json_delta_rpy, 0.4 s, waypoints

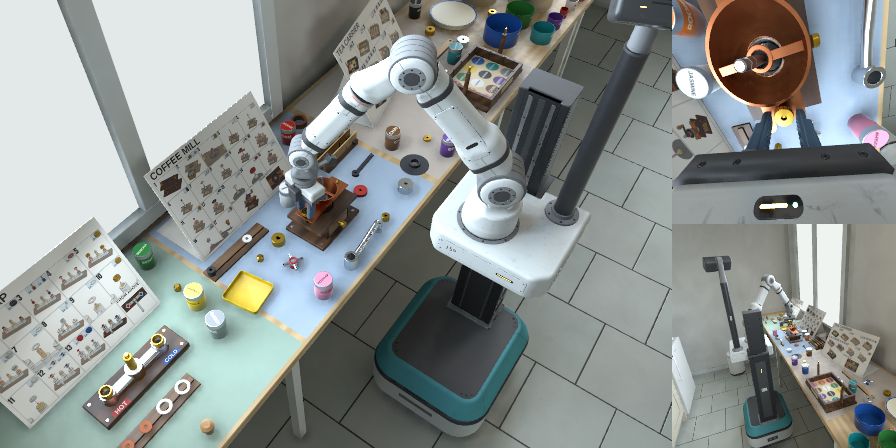R 300 -430 126, 1 -1 -100, 20 98 -1, 31. Base. Camera 1116 265 1410, -50 -36 -78, -59 81 0

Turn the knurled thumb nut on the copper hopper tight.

{"arm": {"position": {"x": 0.1, "y": 0.4, "z": 3.6}, "rotation": {"roll": 0.0, "pitch": 0.5, "yaw": 50.4}}}
